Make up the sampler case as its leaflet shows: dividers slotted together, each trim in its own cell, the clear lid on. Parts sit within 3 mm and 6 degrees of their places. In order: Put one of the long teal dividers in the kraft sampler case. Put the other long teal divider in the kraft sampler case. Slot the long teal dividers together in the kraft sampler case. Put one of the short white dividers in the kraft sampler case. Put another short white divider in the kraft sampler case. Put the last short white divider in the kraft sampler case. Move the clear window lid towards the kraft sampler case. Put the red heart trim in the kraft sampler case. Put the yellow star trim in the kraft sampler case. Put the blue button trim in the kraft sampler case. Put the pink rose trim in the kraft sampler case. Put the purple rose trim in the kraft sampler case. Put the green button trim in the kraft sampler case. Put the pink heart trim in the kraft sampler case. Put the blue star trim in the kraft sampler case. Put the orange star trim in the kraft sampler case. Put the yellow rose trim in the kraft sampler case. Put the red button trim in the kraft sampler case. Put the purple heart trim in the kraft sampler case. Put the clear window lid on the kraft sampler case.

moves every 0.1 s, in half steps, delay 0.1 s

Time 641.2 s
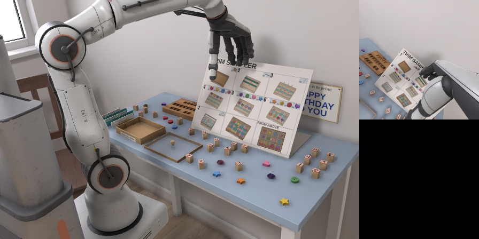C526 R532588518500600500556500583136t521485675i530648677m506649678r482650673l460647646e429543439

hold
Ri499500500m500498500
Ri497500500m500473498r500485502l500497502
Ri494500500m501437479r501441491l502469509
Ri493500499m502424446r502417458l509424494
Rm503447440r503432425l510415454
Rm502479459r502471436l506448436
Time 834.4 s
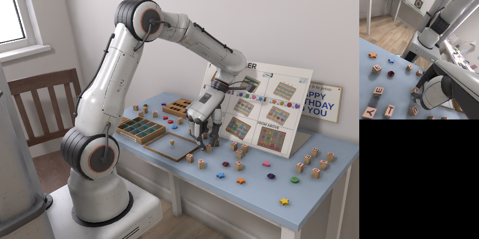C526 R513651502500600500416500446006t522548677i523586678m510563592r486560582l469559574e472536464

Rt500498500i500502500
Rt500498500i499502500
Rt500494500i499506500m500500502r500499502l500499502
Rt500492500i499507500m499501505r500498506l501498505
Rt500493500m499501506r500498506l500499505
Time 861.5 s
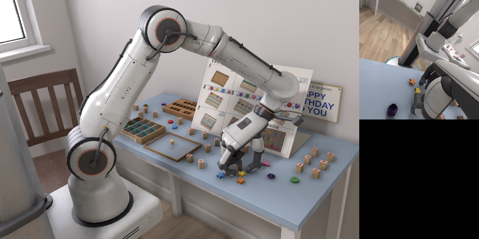C526 R536659463497600499405496470015t524541655i525593656m509562605r486557594l470555585e488540449

R498506499
hold
R498500499
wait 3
R499502497
hold
R498498499
hold
hold
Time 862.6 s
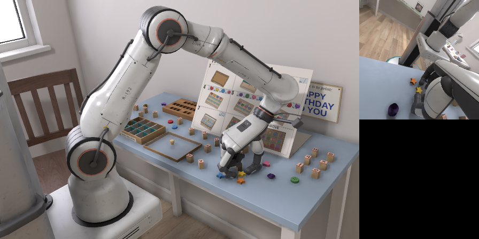C526 R536660463497600499405497470015t524541655i525593656m509562605r486557594l470555585e488541449

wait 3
R498494499t500504500i500498500
R498488499t500507500i500495500
hold
R498496499t500503500i500495500
Ri501495500
Rt500501500i501495500
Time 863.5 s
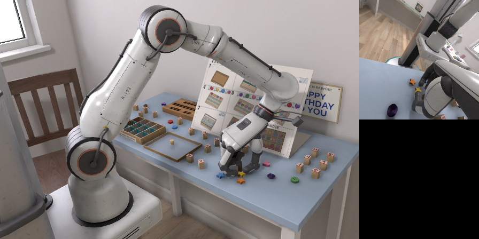C526 R536658463497600499405496470006t524548655i525587657m509562605r486557594l470555585e487540449

Rt500502500i501495500
Rt500500499i500499499
Rt500502498i500497498m500500498r500500498l500501498
Rt501505497i501495497m500499495r500500496l501501496
R498496499r500500496
R498492499t501506498i501494498m500500495r500500496l501501496
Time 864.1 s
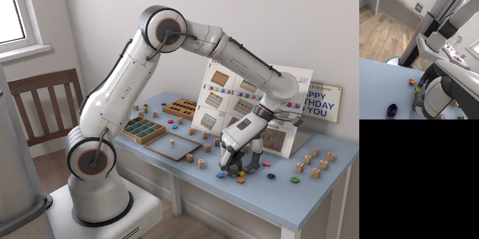C526 R536658463497600499405496470005t525547654i526585657m509561601r486557590l470556581e487540449

R498484499m500500495r500500496l501501497
R498480499i501494497r500500496l501501497
R498486499m500500496r500501496l500501497
Rm500500496r500501496l500501497
hold
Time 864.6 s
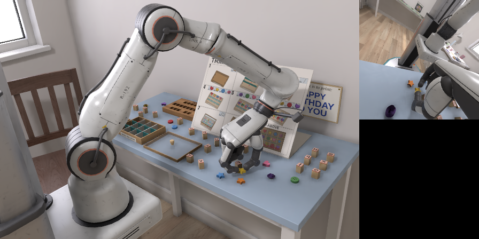C526 R536655463497600499405497470005t525547655i526584657m509562595r486558585l470558576e486539448

Rm500501496r499501496l500501497
R498496499
R498486499
R497474501m500501499r500502499l500501499
R493464505500498500500
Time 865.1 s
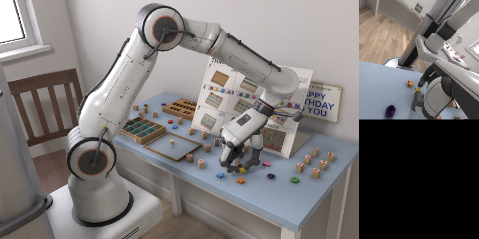C526 R536653463497600499405497470006t525547655i526584657m509563590r486559580l469559573e485538448

R486460513501494498500
R471460530501490498500
R456460549500484500500
R438468571499476502500
R423478586499472502500
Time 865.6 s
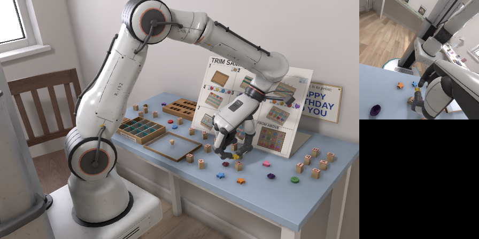C526 R529643472498600499408498460006t525547655i526584657m509564589r486560580l469560572e475533451

R418488593499470502500
R418492593499468502500
R418494593501468503500
R418496593501470503500
R419498591502470501500
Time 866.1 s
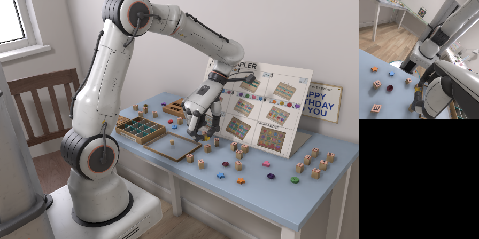C526 R506640497498600497424496435006t525547655i526584657m509564589r486560580l469560572e464531461

R418500593504470502500
R418500593503470504500
R421500592501470503500
R420500593502470501500
R418500593504470502500
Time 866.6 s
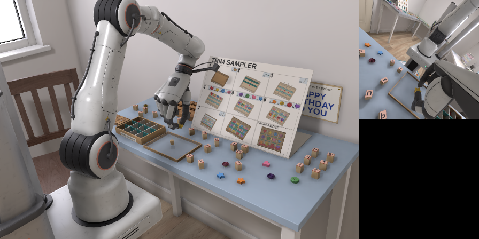C526 R484640523498600495447495416006t525547655i526584657m509564589r486560580l469560572e456535474

R419502591504470502500
R419502591504468502500
R419506591504468500500
R422510588504470500500
R434522574504476500500
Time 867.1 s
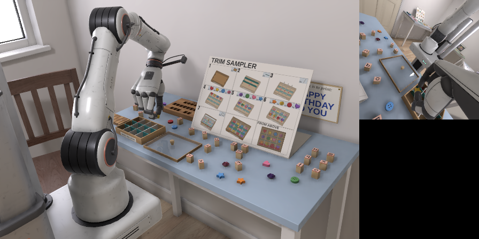C526 R461641548500600496474496404006t525547655i526584657m509564589r486560580l469560572e446546491

R453532556504482502500
R470534536504488502500
R485530519502492501500
R496516507
hold
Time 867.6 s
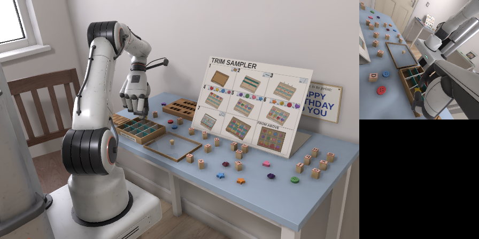C526 R451649560500600496487496401006t525547655i526584657m509564589r486560580l469560572e441554499

hold
hold
hold
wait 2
R502496496
hold
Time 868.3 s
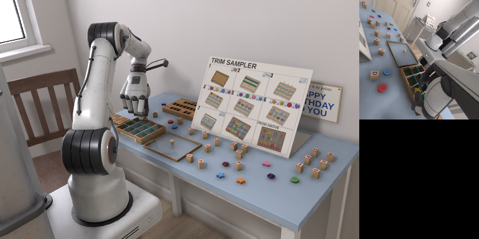C526 R451649560500600497487496401006t525547655i526584657m509564589r486560580l469560572e442554499

hold
hold
R498502490500496500500
R497504485500494500500
R498504487
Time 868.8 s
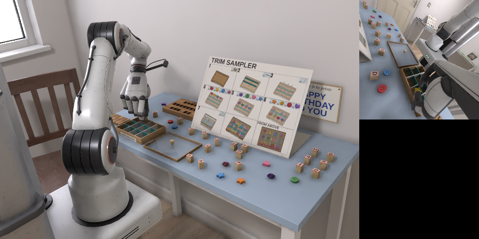C526 R451650559500600497489497401006t525547655i526584657m509564589r486560580l469560572e441553498

R498504495
R499506497
R499508497t500507497r499501499
R501506498
R501502498
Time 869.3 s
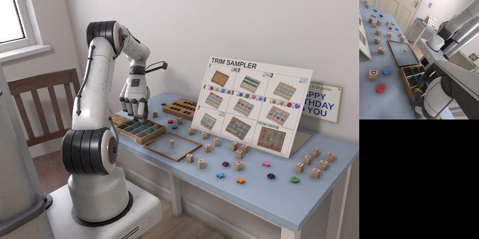C526 R451652558500600496490496401006t525547655i526584657m509564589r485561580l469560572e441553498

hold
R500498496
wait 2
Rt500505498i501495498
Rt500502499i500498499
Rt500499500i500501500
Rt500498500i500502500
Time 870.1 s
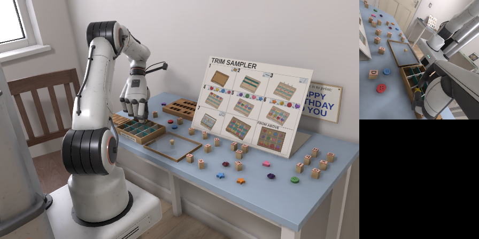C526 R451652558500600496490496401006t525547655i526584657m509564589r485561579l469560572e441553498

R501492498t500497500i500503500
R501486498t500494500i499507500m500499506r500500504l501497503
R499474497m500498510r500498505l500498503
R502468496502498501500m500498511r500497510l500499506
R509468496503490499500m500500508l501499504
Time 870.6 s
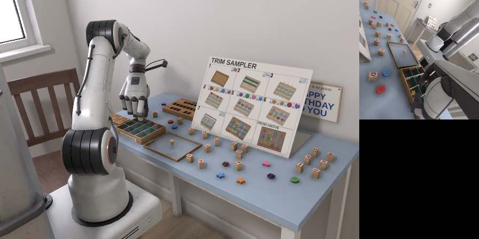C526 R451648558499600497490497401015t525541655i525592657m509561599r485558586l468558576e441551496

R517476493504480497500m500500506r500500505l502497505
R528480490505468496500r500500503l501498504
R540480489503458495500t500501500r500500503l501499504
R552484487503446495500
R560490488501438494500r500499502l501500502
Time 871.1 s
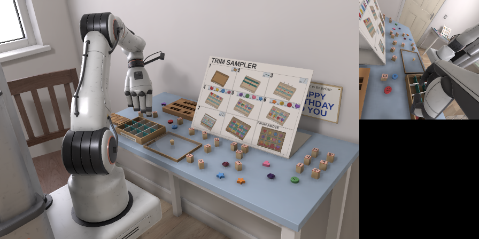C526 R460642556503600501524500403015t525541655i525592657m509561605r486558593l470555583e439544490

R565494489502434492500
R565500489502434492500l500500501
R563512488503434490500
R560526488503438490500
R550542490505448491500
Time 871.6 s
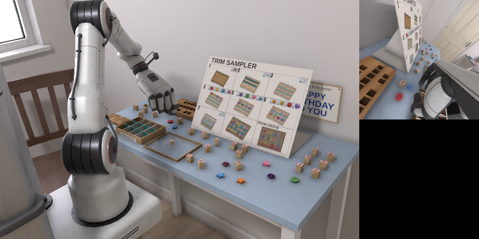C526 R478645554507600506576499435015t525541655i525592657m509561605r486557594l470555584e438534477

R536552492506462492500
R520548492505478494500
R510534494503490495500
R505516496502496496500
hold
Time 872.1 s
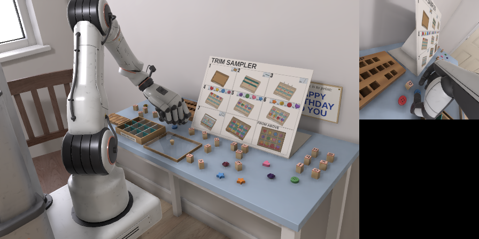C526 R483656554510599510587497452015t525541655i525592657m509561605r486557594l470555584e439533476

hold
hold
R499508497
R498518495
R498518495
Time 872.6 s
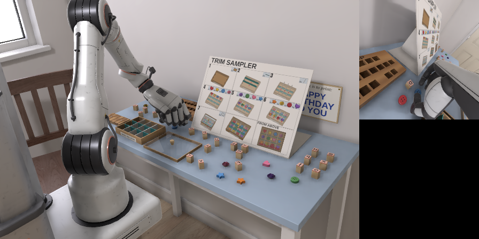C526 R483658553510599511587497451015t525541655i525592657m509561605r486557594l470555584e439534476

R499510497
R501506498
R501506498
Rt499500500
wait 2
R500494496t499504501i500495500
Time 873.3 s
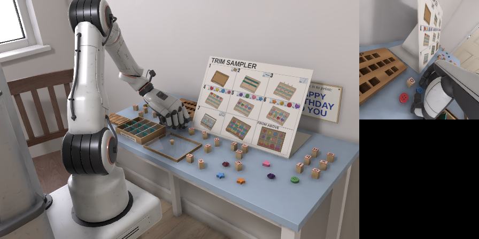C526 R483660553510599511587497451014t525541654i525592657m509561605r486557594l470555584e439534477

R500488496t500504501
R501488498t500504500i500495500
Rt501503500i501494500
Rt500502500i501494500
Rt500503500i501494500
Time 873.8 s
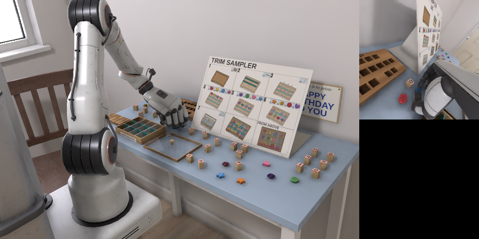C526 R483658553510599511587497451005t524546655i526584657m509561605r486557594l470555584e439534476

Rt500499499i500499499
Rt500502498i500497497m500501499r500501498l501501499
Rt501504498i501495497m500500496r500500496l501501496
Rt501506498m500500495r500500496
R499496497i501495498m500500495r500500496l501501496
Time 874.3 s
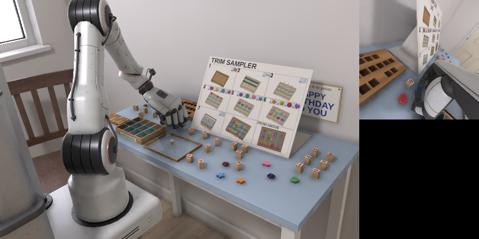C526 R483658553510599511587497451005t524546655i526583657m509562601r486557591l470556581e439534477

R499492497t501507497i501493497m500500495r500500496l501501497
R501484498m500500496r500501496l501501497
R501478498m500500496r500501496l500501497
R501470498m500500496r500501496l500501497
R499466497m500500496r500501496l500501497
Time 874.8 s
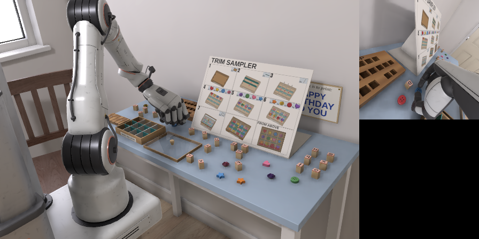C526 R483654553510599511587497452005t525546655i526583657m509562594r486558585l470558576e439532474

R496466498499500502500m500501496r500501496l500501497
R489466499496498503500
R474462498495498504500m500502498r499502498l500501498
R454460497495496504500
R432472496496492503500
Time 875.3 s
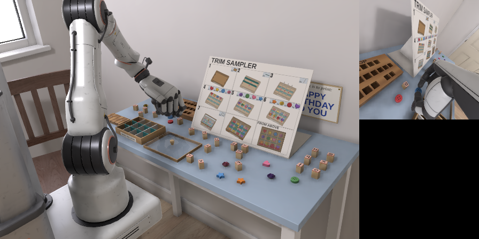C526 R477644553507599508588498453007t525546655i526583657m509564590r486560580l469560572e437530469

R417494495500492500500m500500499r500502499
R426514495503494499500
R442526495504494497500
R464530495504496497500
R482526495503498499500
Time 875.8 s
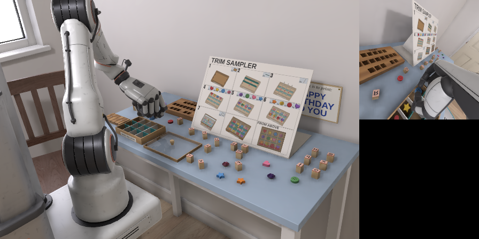C526 R460647552509599510591496458007t525546655i526583657m509564589r486561580l469560572e431530469

R495516497
R501504498502500501500
R501498498
hold
hold
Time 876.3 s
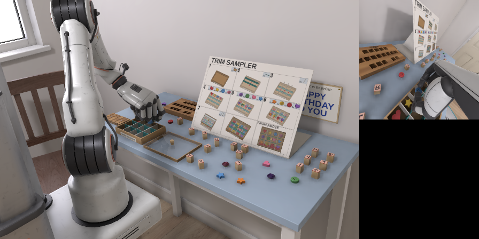C526 R459650552509599512591497459007t525546655i526583657m509564589r486561580l469560572e430530469

R501504498
R499508497500498500500
R499510497
R501508498
R501506498
hold
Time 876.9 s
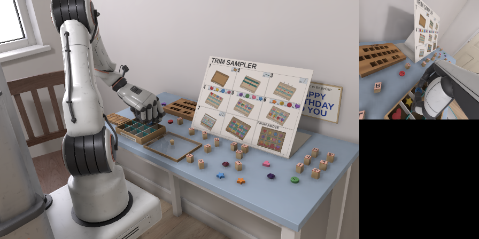C526 R459652552509599511591497459007t525546655i526583657m509564589r486561580l469560572e430530471

hold
hold
Rt500504499i500497499
Rt500499500i500499500
Ri500501500
Rt500498500i500502500
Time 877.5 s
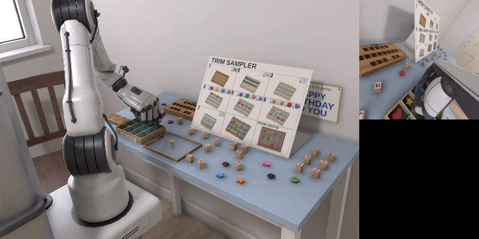C526 R459652552509599511591497459007t524545655i525583657m509564589r486561580l469560572e430530470

R501494498t500497500i500505500m500499502r500499501l500499501
R501486498t500494500i499509500m500499508r500497504l501498505
R501474498t500497500m500499508r500495506l500498504
R502468496m499500509r500498509l501498507
R512470486499504502500m499500508
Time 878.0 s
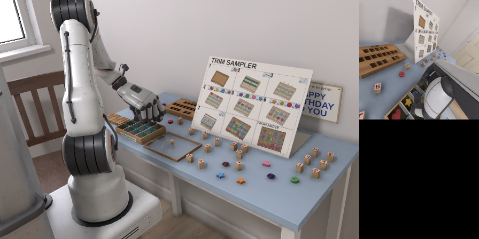C526 R459648552509599512591497460016t524540655i525592657m509562597r486557585l469557576e431529468

R523476474499510502500m500499507r500499504l500500504
R538480457500514500500m500500503r500500503l500500502
R551482441500518500500m500500502r500500503l500500502
R566484426500524500500l501500502
R576488415500528500500r500500502l501500502
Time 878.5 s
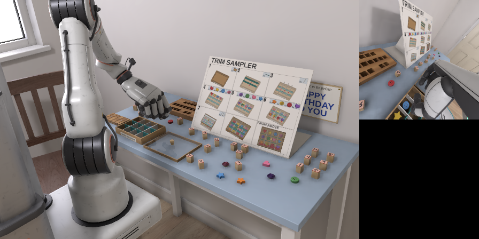C526 R468643541509599511586498449016t524541655i524593657m509562604r486557592l469556582e435525459

R581492409501530498500m500500501l501499501
R578494410499530497500l500499501
R579496408500532496500l500499501
R582498407500530496500
R582500407500530496500
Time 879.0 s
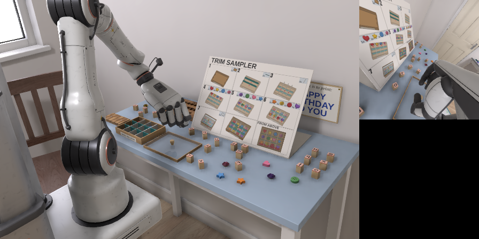C526 R490641517512599510568499427015t524541655i524593657m509562605r486557594l469555584e439522447

R579502408500530496500
R579506408499532493500
R579510408500532491500
R578518410500530491500
R575526413500528491500
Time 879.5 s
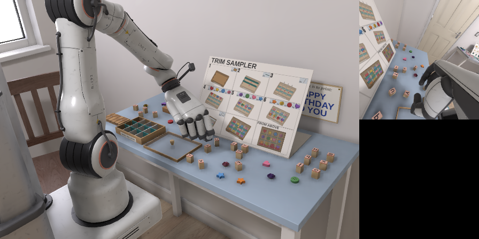C526 R513643492518598508545499411015t524541655i524593657m509562605r486557594l469555585e442521442

R561536430500522491500
R542544450500518491500
R526544468497512492500
R515534483
R505518494499502497500
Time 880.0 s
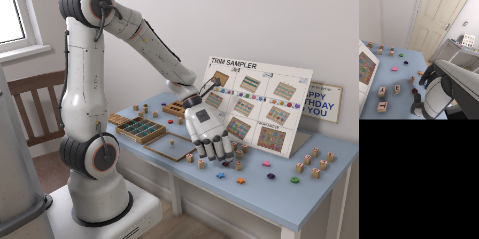C526 R526653478524597505530497405015t524541655i524593657m509562605r486557594l469555585e449523447

R501506498
hold
hold
hold
R503512499498500499500
R504522500
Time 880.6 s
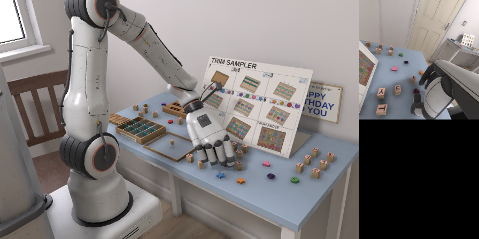C526 R526655477525597505529497404015t524541655i524593657m509562605r486557594l469555585e450524448

R504520500
R501512498
R498508499
R498506499
hold
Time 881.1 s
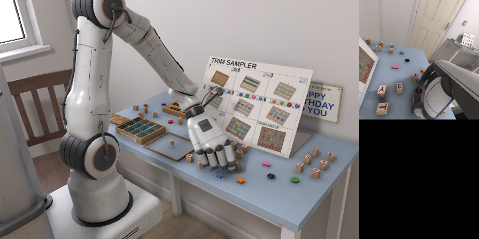C526 R527660477525597504529496404015t524541655i524593657m509562605r486557594l469555585e452525451

R499502497i500499499
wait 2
R501496498t500504500i501495500
R501490498
Rt500504500i500495500
R498496499i500495500
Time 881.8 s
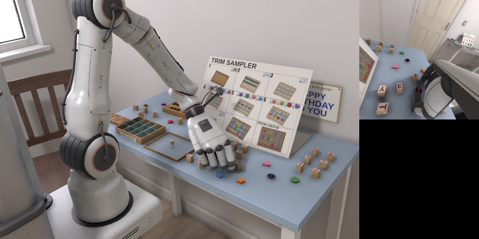C526 R527659477525597504529496404010t525544655i525588657m509562605r486557594l469555585e452524450

Rt500502500i500495500
Rt500503500i501495500
Rt500503500i501495500
Rt500504500i501495500
Rt500500499i500499499
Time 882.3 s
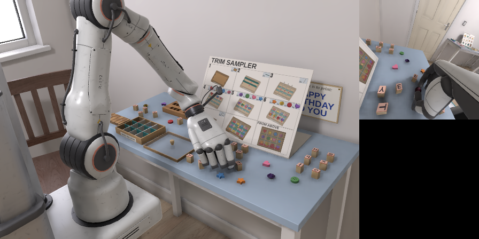C526 R527659477525597504529496404003t525547655i526582657m509562605r486557594l469555585e452524450

Rt500502498i500497498m500500498r500500498l501500498
Rt500504497i500496497m500499495r500500496l501501496
Rr500500496
R500496500t501505498i501495498m500500495r500500496l501501496
R500494500t500505499m500500495r500500496l501501497
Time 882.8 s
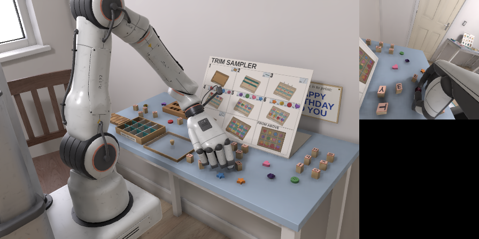C526 R527658477525597504529496404003t525547654i526582657m509561601r486557590l470556581e452524450

R501492498r500500496l501501497
R501490498m500500496r500501496l500501497
Rm500500496r500501496l500501497
hold
Rt501505498m500501496r499501496l500501497
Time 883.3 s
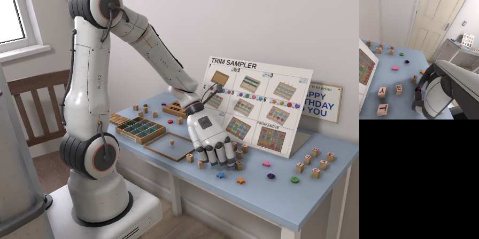C526 R527657477525597504529496404003t524547655i526581657m509561594r486558584l470558575e451524449

hold
hold
Rm500502498r500502499l500501499
R498500499
hold
Rr499502499
